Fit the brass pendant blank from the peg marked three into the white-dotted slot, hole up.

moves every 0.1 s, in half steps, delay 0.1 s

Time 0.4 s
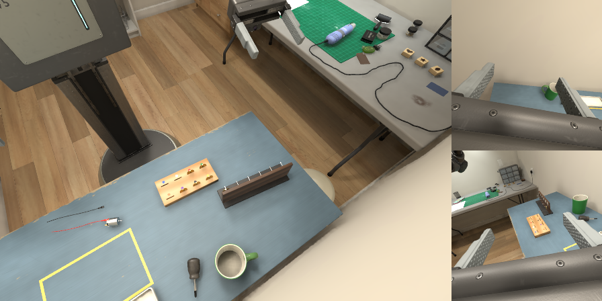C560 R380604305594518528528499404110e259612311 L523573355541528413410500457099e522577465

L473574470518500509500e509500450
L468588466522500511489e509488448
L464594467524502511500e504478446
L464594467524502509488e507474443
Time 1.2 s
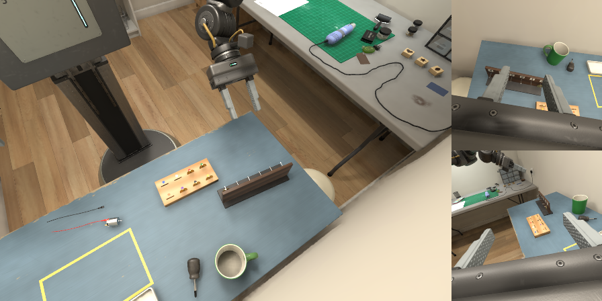C560 R380605305594518528529499404110e259612312 L509611341534561428409500458054e524572441

L464592465524502511500e488504425
L464598467524502511495e486522424
Re500498500 L462594466524500511500e481530422
L464594467525500512500
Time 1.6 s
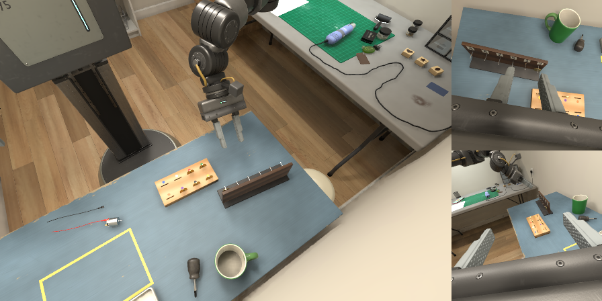C560 R380605305594518528529499404110e259613311 L501632333527575440409500459039e522574424

L467586470522502511500
L471576476519500507500
L477556481515500506500
L484538485510500506500
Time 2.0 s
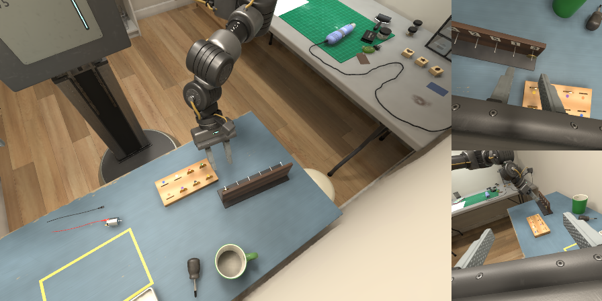C560 R380605305594518528528499404110e259612312 L494650327522586453409500459039e516582409

L492518493
L498506499
hold
hold
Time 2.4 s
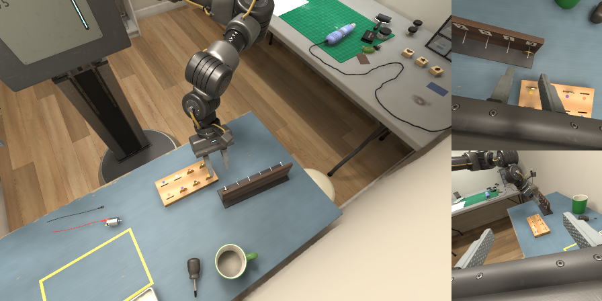C560 R380604305594518528528499404110e259612312 L493654325520587456409500459039e514584405

L500500500502500501500
L503508493506500502500
L506518483511500504500
L513536473522500509500
